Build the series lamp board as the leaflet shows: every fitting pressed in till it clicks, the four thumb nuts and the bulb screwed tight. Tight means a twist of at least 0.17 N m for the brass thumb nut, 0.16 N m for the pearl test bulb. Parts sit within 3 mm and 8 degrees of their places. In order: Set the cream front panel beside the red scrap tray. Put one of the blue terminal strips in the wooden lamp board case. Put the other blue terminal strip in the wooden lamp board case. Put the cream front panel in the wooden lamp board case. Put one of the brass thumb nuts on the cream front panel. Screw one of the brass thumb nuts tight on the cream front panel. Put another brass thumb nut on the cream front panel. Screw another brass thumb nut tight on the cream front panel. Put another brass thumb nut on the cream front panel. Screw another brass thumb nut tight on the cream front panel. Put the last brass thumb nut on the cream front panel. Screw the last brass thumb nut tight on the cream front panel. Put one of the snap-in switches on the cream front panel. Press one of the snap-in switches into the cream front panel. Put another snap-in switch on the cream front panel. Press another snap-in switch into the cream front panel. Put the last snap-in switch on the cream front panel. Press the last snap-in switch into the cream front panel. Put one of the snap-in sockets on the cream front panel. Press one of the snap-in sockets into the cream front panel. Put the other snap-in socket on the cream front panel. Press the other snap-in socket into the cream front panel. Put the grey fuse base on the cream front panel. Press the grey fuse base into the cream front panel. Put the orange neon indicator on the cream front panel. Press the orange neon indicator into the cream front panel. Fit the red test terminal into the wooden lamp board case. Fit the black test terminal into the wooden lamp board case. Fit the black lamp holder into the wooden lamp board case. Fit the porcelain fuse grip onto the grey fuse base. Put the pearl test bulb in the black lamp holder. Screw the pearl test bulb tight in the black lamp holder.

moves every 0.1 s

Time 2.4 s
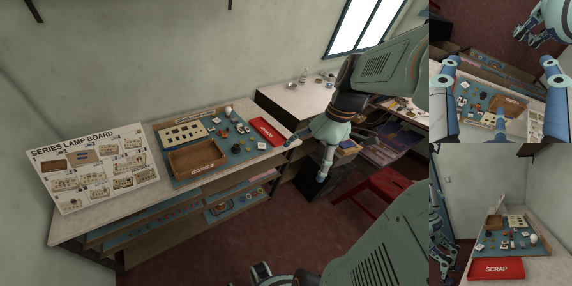C544 R575599336500600500407500464142t500418647i571541647m429541647e543510260

hold
B502499500
B506495500
B512489500
B519484500
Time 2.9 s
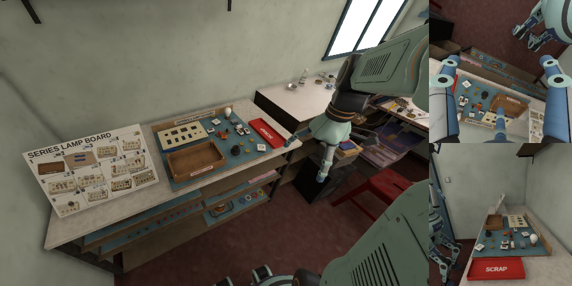C544 R575598336500600500407500464142t500418647i571541647m429541647e543510260

B525480500
B530476500
B534472500
B538469500
B541466500
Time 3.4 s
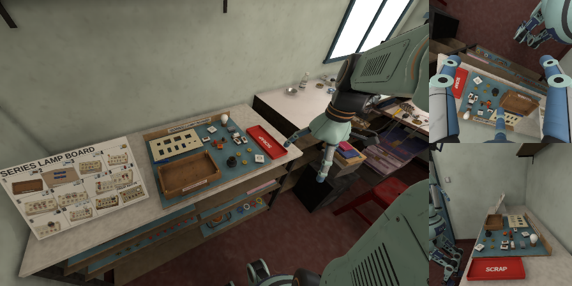C544 R575599336500600500407500464142t500418647i571541647m429541647e542510258

B543464500
B544464500
B543464500
B543465500
B542466500
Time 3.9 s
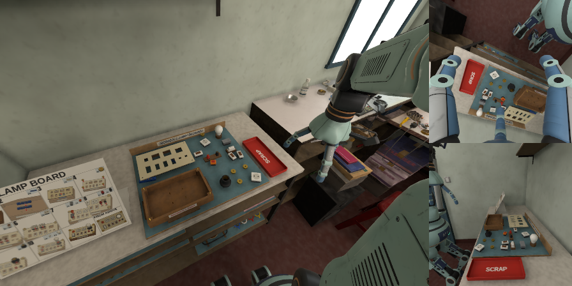C544 R575599336500600500407500464142t500418647i571541647m429541647e542510258

B540467500
B536470500
B532474500
B528477500
B522481500
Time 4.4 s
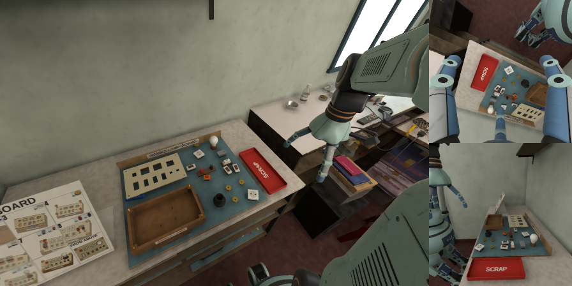C544 R575599336500600500407500464142t500418647i571541647m429541647e542510259

B516486500
B511491500
hold
hold
hold
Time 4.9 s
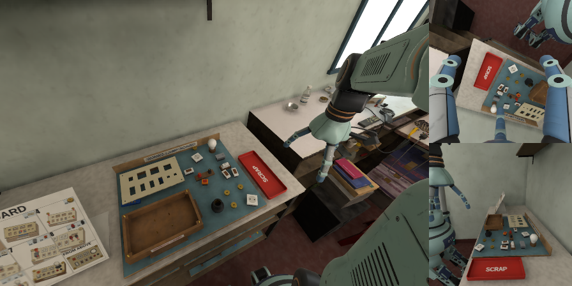C544 R575599336500600500407500464142t500418647i571541647m429541647e543510261

hold
hold
hold
hold
hold
R487501503500504500500
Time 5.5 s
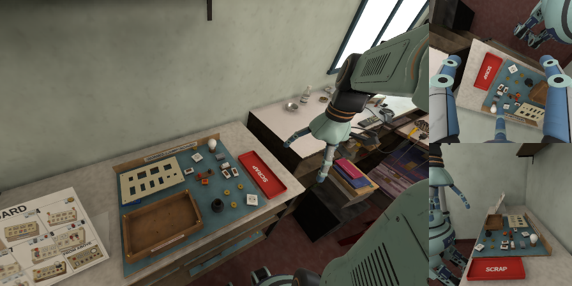C544 R575599336500600500407500464142t500418647i571541647m429541647e543510260

R471502506500509500500
R457506509500512500500
R448511511500515500500
R444514511500517500500
R443515511500517501500
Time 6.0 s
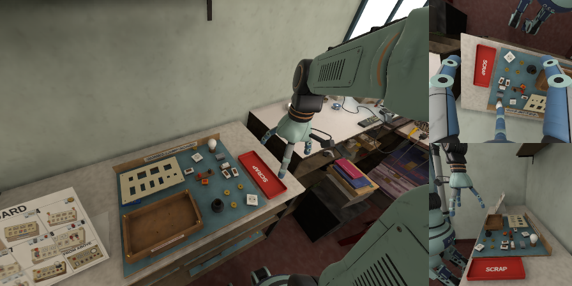C544 R552603340502600499401502487142t500418647i571541647m429541647e543510261

R443516512500517501500
R442517512500517501500
R443518512501517501500
R443518511501517501500
R443519511501517502500
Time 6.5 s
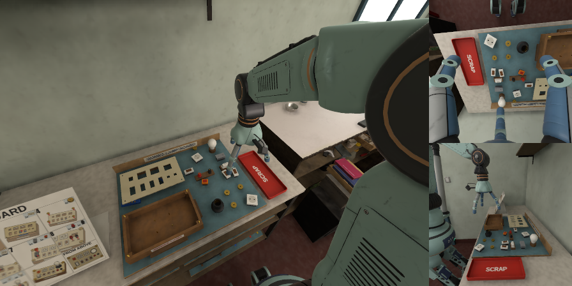C544 R521612347502600499402502519142t500418647i571541647m429541647e540512272

R444520511500517502500
R445520512500516501500
R445521512500516501500
R445522511501517501500
R444523511501517501500
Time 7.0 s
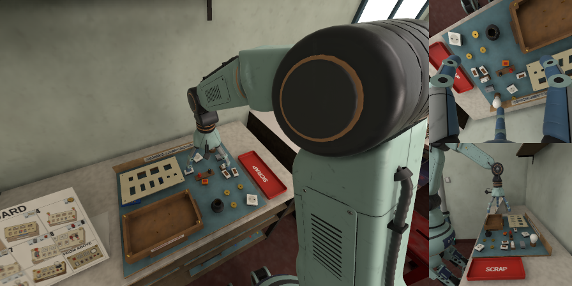C544 R491623353502600499413502549142t500418647i571541647m429541647e528520288

R446523511500516501500
R446524512500516501500
R446526512501516501500
R447527511501516501500
R448528510501516501500
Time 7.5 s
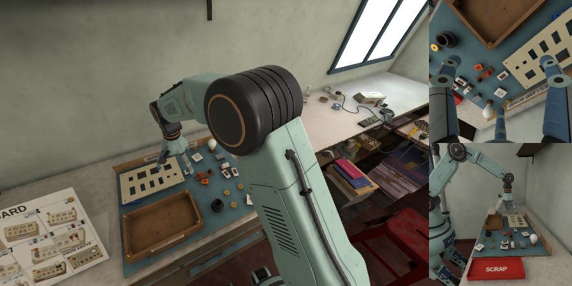C544 R461636359502600499432502573142t500418647i571541647m429541647e510535301

R450530511501515501500
R451534511500514501500
R453537510500514501500
R460539508501512501500
R469538507501510501500
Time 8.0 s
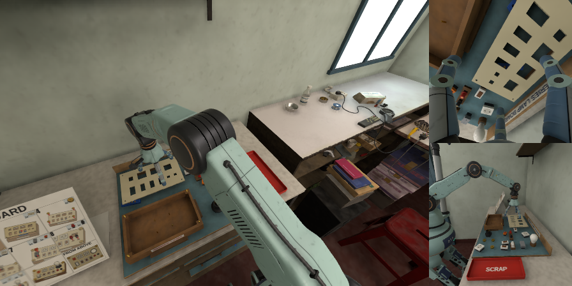C544 R436654364502600499454502589142t500418647i571541647m429541647e492559310

R481533505501506501500
R492525503
R497514502501501501500
hold
R500501500500500501500
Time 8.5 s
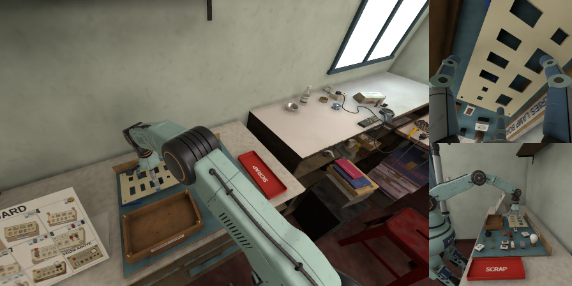C544 R430665366501600500459501591142t500418647i571541647m429541647e487569312

R501500500
hold
R500501500
R500505500
R500510500
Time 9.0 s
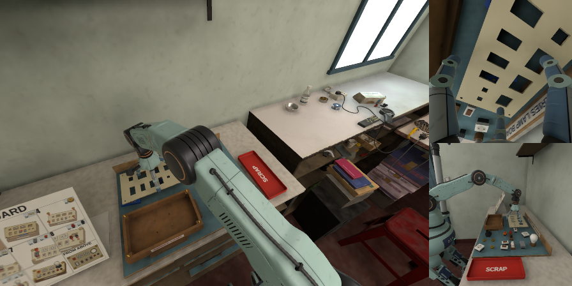C544 R430666366501600499459501591142t500418647i571541647m429541647e488569312

R501513500
R500513500
R500510500
R500506500
R500503500
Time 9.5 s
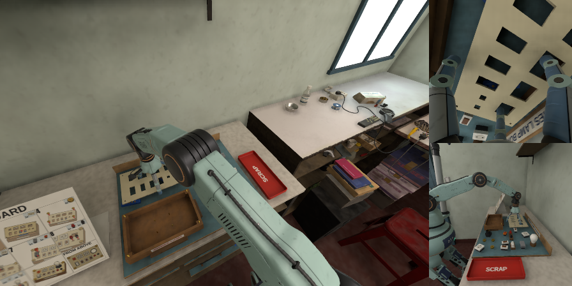C544 R430672366501600499459501591142t500418647i571541647m429541647e487572313

hold
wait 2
Rt500512500i490494500m510494500
hold
Rt500510499i491495499m509495499
Rt500498500i501500500m502498500
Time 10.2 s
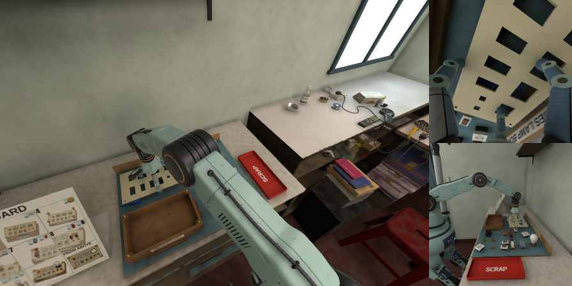C544 R430672366501600499459501591130t500426646i562537646m438537646e487572313

Rt500512504i484489504m516489504
Rt500529504i464477501m535478501
Rt500542501i451469494m547471495
Rt500543500i462470494m537471494
R500498500t500548497i465468491m536469491
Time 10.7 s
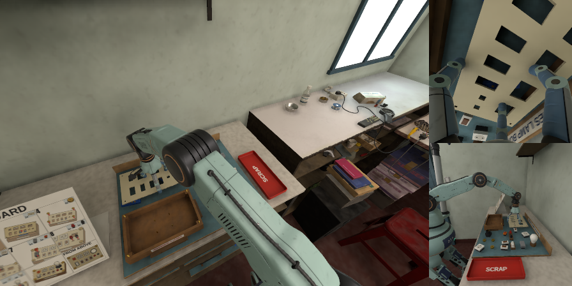C544 R430672366501600500459501591113t500426647i549534649m450534649e487572313

R500495500i466467491m536468491
R508490501501503501500t500544497i467466490m535467490
R523485501501508501500i468465491m534466491
R536483502500512500500t500542500i472468493m529468493
R543484503499515500500t500539501i479473495m521473495
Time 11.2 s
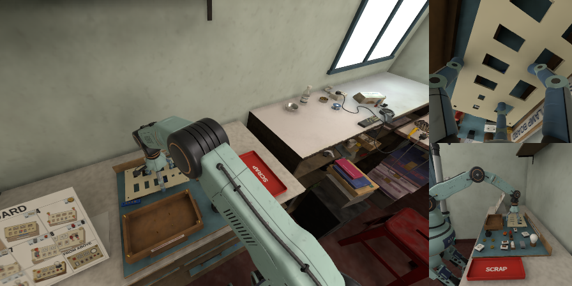C544 R439666366500600500469500595113t500424645i550531649m451531649e492562312

R545486504499516500500t500534502i486476497m514476497
R546487503500516500500t500530503i493479498m507479498
R546488502500516499500t500526503i499483499m501483499
R547488503500516499500t500523504i501488500m498487500
R546490503500516500500t500521504i503491500m497491500
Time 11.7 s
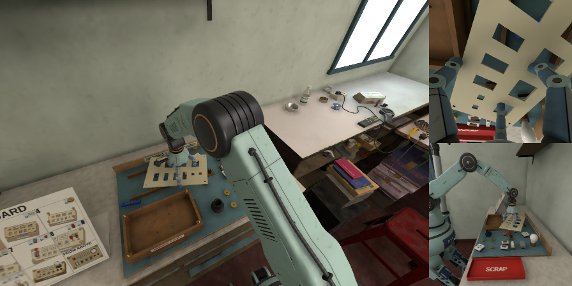C544 R464660368500600500500500600115t500422645i551531648m449531648e507547311

R546490503499516500500t500520504i503492500m497492500
R546491503499516499500t500523504i500488500m500488500
R547492503500516499500t500536503i491481499m509481499
R547492503500516500500t500542502i485477498m515477498
R547492503500517500500t500538503i486477498m514476498
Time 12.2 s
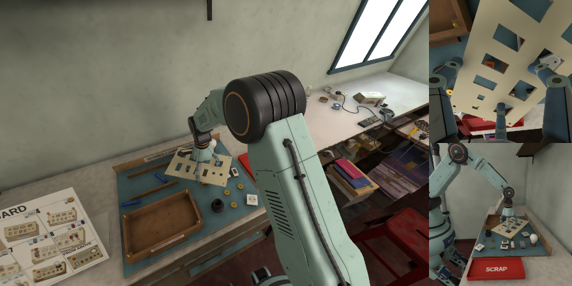C544 R490655369500600500530500595114t500422645i550531648m450531648e520538310

R547494503500517499500t500535503i490478499m510478499
R547495503500516499500t500533503i494479499m506479499
R547496503500516500500t500531503i496481499m504481499
R548496503500516500500t500530503i497482499m503482499
R548498503500516499500t500529503i498484499m502484499
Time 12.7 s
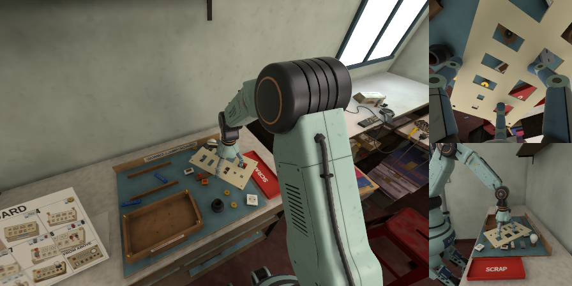C544 R516653371499600500558501581115t500422645i551530648m449530648e532532309

R547500503500516499500t500528504
R547502503500517499500i499485500m501485500
R546504503500517500500t500527504i499486500m501486500
R546507503500516500500i500487500m500487500
R546511503500515499500t500528504i499485500m502485500
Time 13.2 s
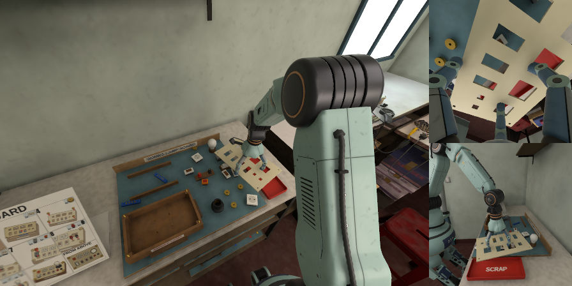C544 R542655372499600500581501559115t500422645i551531648m449530648e542532311

R542518503500514499500t500529503i497483499m503483499
R536525502500513499500t500530503m504482499
R527529502500510499500t500531503i496482499
R516528501500505500500i497483499m503483499
R507522501501502500500t500529504i498484500m502484500
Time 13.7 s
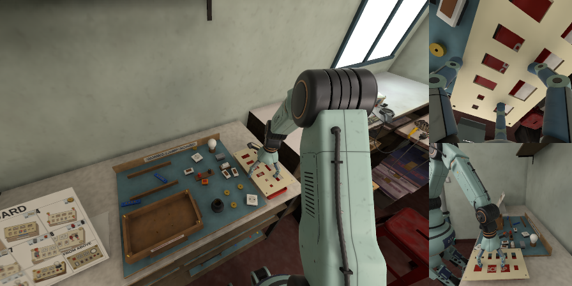C544 R559668373499600499591501541115t500422645i551530648m449530648e550540319

R502515500t500528504i499485500m501485500
R500508499t500527504i499486500m501486500
Rt500528504i499485500m502485500
Rt500531503i497483499m504483499
hold
Rt500532503i496482499m504482499
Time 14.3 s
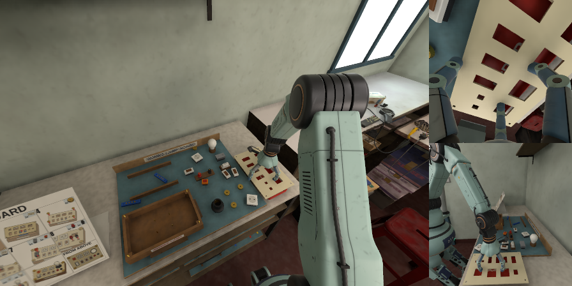C544 R560673373500600500591500541115t500422645i551530648m449530648e551543321

R500501500t500531503i497483499m503483499
R500503501t500530504i498484500m502484500
R500505501t500528504i499486500m501485500
R500504500t500527504m501486500
R500502500t500529504i498485500m502485500
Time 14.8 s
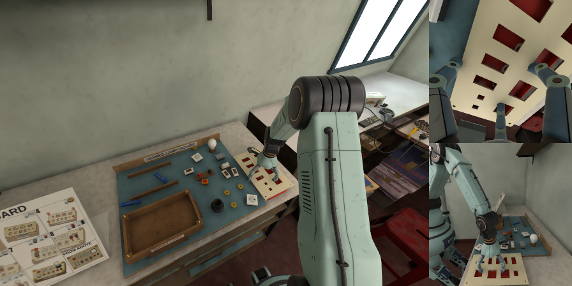C544 R560675374500600500591501541115t500422645i551531648m449530648e551544322

Rt500531503i497483499m504483499
hold
R500500500500501500500
Rm503483499
Rt500529504i499485500m501485500
R500501500t500514503i498495500m502495500
Rt500501500i499500500m501500500
Rt500498500i502501500m498501500
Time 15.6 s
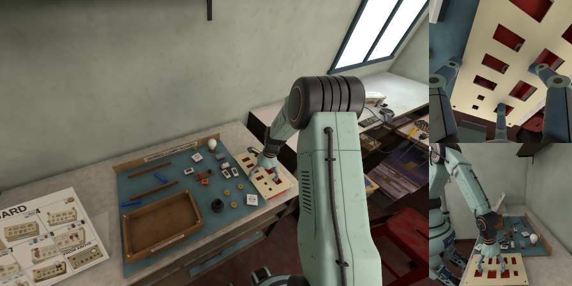C544 R560675374499600500592501540117t500421645i551532648m449532648e551544322

Rt500496499i504501500m496501500
Rt500494500i512505500m487505500
Rt500494500i521510498m479510498
Rt500499501i515507498m484508498
Rt500503502m493504499
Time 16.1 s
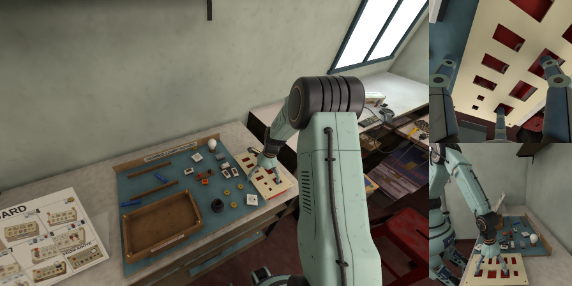C544 R560675374500600500592501540142t500415645i570541647m429541647e551544322

hold
Rt500502501
hold
Rt500501500
R500499500
hold
R500498500
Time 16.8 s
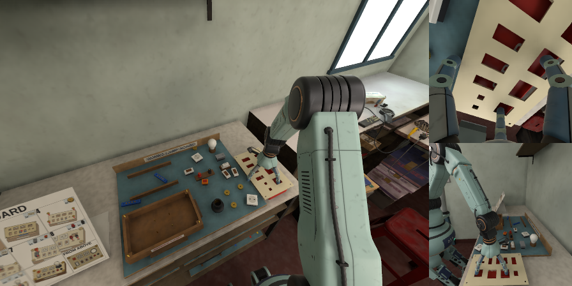C544 R560675374500600500592501540142t500418646i571541646m429541647e551544322

R500495500
R500490500
R500485500
R500487500
R500494500
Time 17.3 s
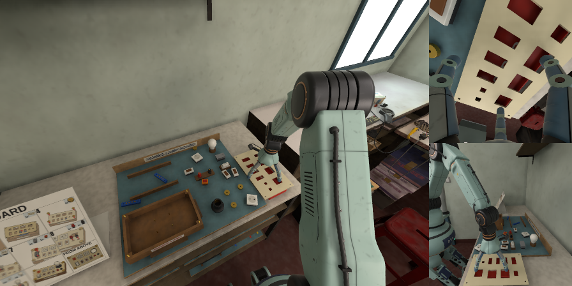C544 R560669374500600500592500540142t500418646i571541646m429541647e551541319

hold
R500500500
hold
R494496500500499500500t500513500i489494500m510494499
R484491500500498500500
R474489499500497500500t500511500i490494500m508495499
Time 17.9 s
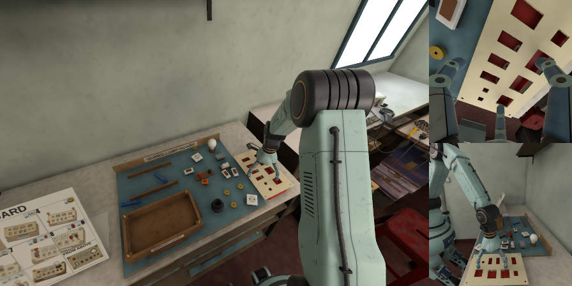C544 R556667374500600500591501541127t500428647i562536647m438536647e549539318

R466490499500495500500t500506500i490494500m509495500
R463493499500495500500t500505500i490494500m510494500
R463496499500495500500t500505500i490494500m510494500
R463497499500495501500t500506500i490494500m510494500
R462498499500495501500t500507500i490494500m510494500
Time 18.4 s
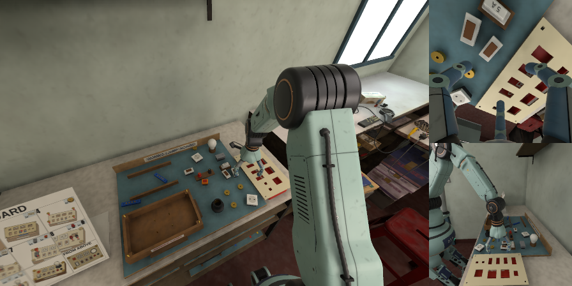C544 R537664373500600500587500549100t500438647i548527647m451528647e540537315

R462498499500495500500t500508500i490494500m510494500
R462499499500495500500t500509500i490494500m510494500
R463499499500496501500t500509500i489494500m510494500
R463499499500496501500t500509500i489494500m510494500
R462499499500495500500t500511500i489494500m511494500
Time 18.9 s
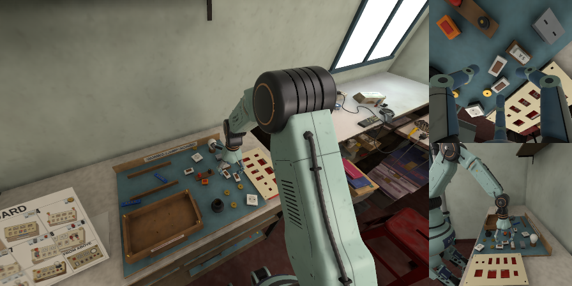C544 R516663373500600500582500557067t500451647i532518647m466520647e530538314

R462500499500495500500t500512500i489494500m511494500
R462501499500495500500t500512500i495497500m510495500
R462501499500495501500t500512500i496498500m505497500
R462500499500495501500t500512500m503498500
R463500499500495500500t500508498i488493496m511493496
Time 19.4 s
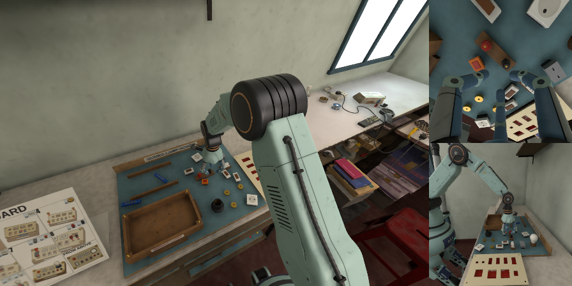C544 R496663372500600500577500564038t500470647i522513647m477513647e521542314

R462501499500495500500t500504500i499499500m501499500
R463501500500495501500t500509497i490494496m510494496
R462501499500496501500t500501501i505503502m496503502
R463502499500496500500i504503501m496503501
R462502499500495500500
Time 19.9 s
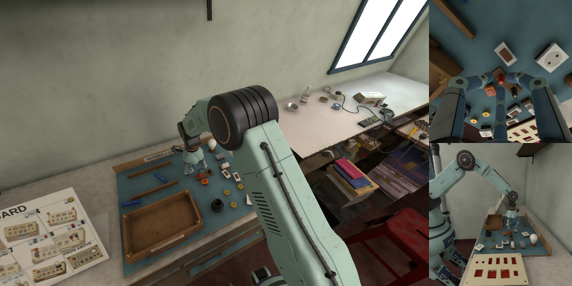C544 R475664372500600500571500571028t500477646i519511646m482511646e511548315

R463502499500495500500
R463502499500495500500
R463502499500495501500i501500500
R462503499500495501500
R463504499500495500500
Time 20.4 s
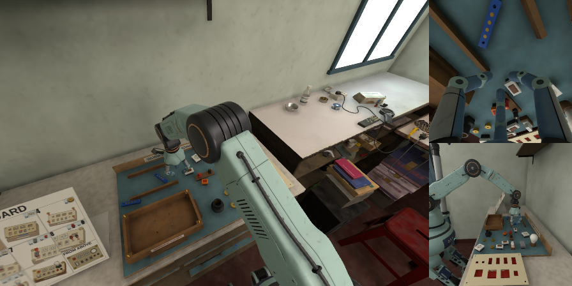C544 R454665372500600499564500577033t500475647i521512646m479513646e500557315

R463504499500495500500
R462504499500495501500
R466505499500496501500
R472507499501497500500
R482506500501498500500
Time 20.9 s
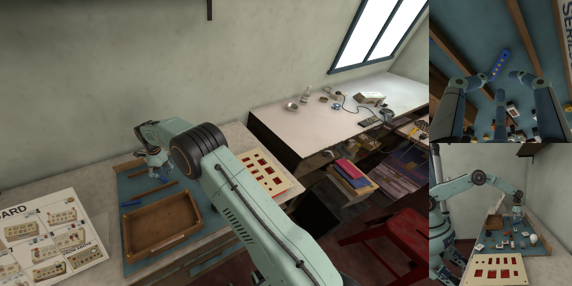C544 R435667371501600500557500582033t500475647i522512646m479513646e490570315

R492503500
hold
hold
R501506500
R501513501500500501500
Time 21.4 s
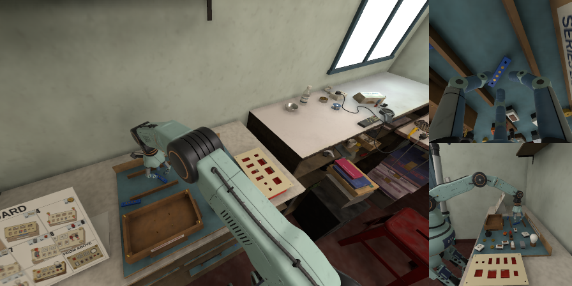C544 R433669371501600500556500583033t500475647i522512646m479513646e489572315

R501516501
R500514500
R500512499
R500508500
hold
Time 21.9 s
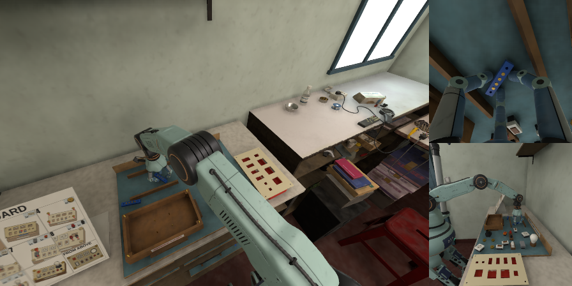C544 R434676371500600500556500583033t500475647i521512646m479513646e488576316

hold
Rt500505500i496498500m504498500
hold
Rt500506499i496498500m504498500
Rt500506499i496498500m504497500
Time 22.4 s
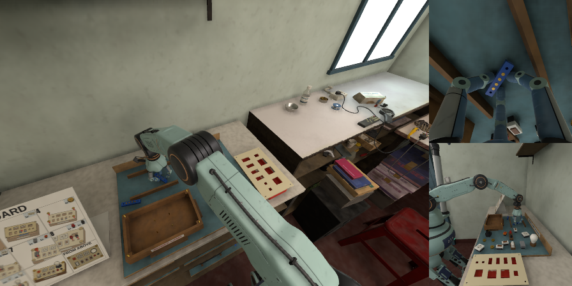C544 R433676371500600500556500583025t500479647i518510647m483511646e488576316

Rt500506500i496497500
Rt500501500i499499500m500499500
Rt500504498i496497498m505497498
Rt500507496i492495495m509495495
Rt500509495i490493494m510494494
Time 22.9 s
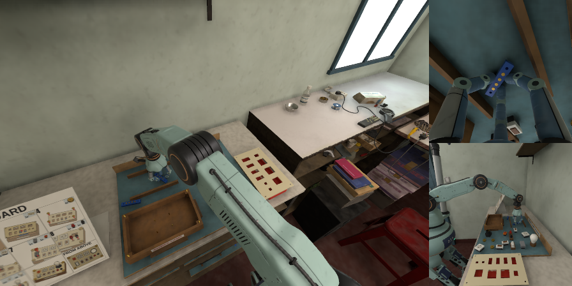C544 R434676371500600500556500583017t500481646i513509645m488509645e488576316

R500497500i493494496m506494496
R500491498500499500500t500510496i497494498m503494498
R502479490500493500500i499494499m500494500
R505471478500486500500i500494499
R509471462500477500500
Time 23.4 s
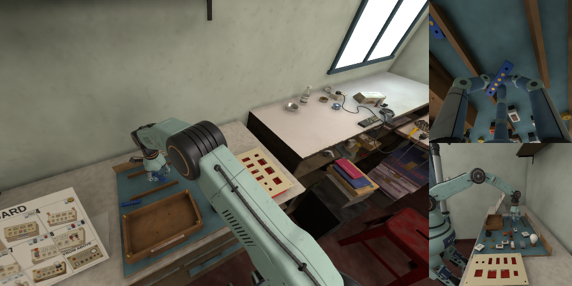C544 R435666364499600500543500590014t500481647i510508644m490508644e490566312

R512478449500470499500i500493499m500493499
R514485442500465499500
R514491440499464499500
R514497441499464499500
R513501445499466499500i501493498m499493498
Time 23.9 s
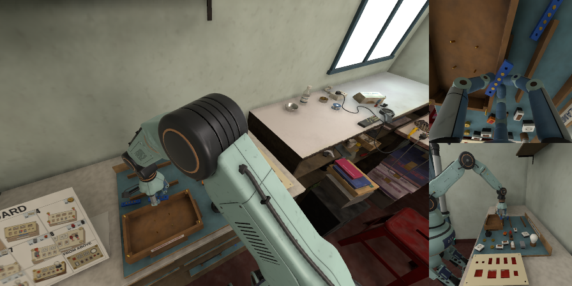C544 R443661333500600501480499598014t500481647i510508644m490508645e496542298

R510505457499474499500
R508509469499481499500
R504513484499490500500t500511495i502493499m498493499
R501515495499497500500
R500514500
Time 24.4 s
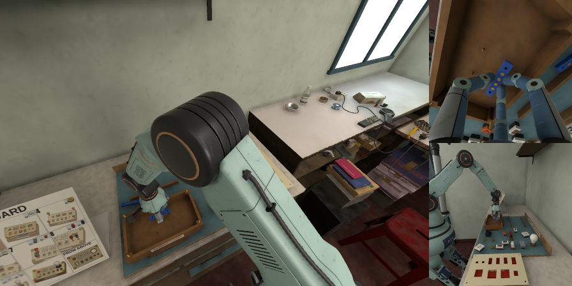C544 R445667322500600500457500590014t500480647i511507644m490508644e495540293

R500511501
R500506500
R500502500
hold
hold
R500501501498501498500
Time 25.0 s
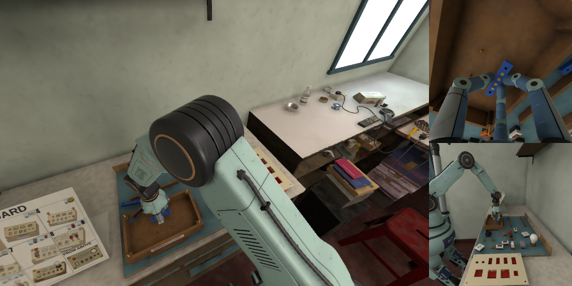C544 R445669322501600499457501590014t500480647i511507644m490508644e494541294

R500502502495502497500
R499503502496501498500
R500504501
R500504499
R500504499
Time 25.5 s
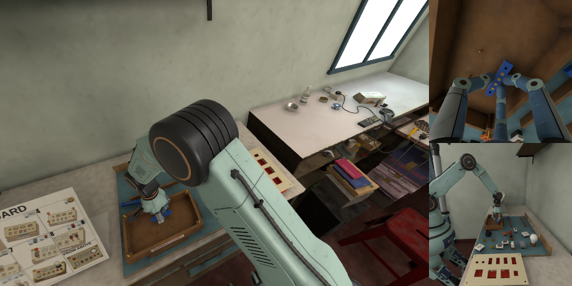C544 R445671322503600495458506591014t500480647i511507644m490508644e492544296

hold
hold
hold
R500504500
R500508500
R500507500
